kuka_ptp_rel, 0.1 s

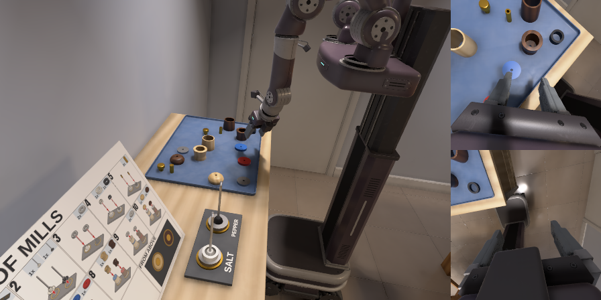R joints 7 10 46 126 -8 -2 1, 266 -212 1064, 0 0 -100, 0 -100 0, 94. L joints 8 28 85 70 118 31 -5, 348 128 925, 26 -42 -87, -85 -53 0, 53. Torso joints 920. Base. Camera 347 1103 1431, 9 -85 -52, -98 -16 8

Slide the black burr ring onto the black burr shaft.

R: PTP_REL {A1 -0.02, A2 -0.11, A3 0.12, A4 -0.06, A5 0.08, A6 0.04, A7 -0.06}
L: PTP_REL {A1 -4.74, A2 1.39, A3 -1.15, A4 -1.17, A5 -0.21, A6 -0.02, A7 1.31}
